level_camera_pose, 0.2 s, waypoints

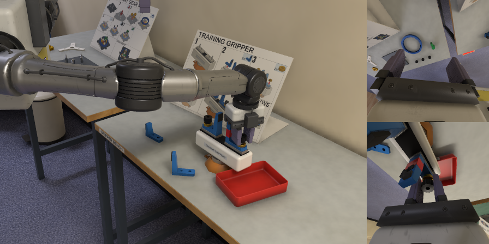R 173 609 1001, 0 100 0, 94 0 35, 25. L -140 404 1626, 0 100 0, 6 0 -100, 94. Base. Camera 745, 1 49 87, 100 -2 0
R543652500500600500594500535025 L465601657500600500506500400094 B500500500

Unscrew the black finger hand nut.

R543652500500600500530500595017
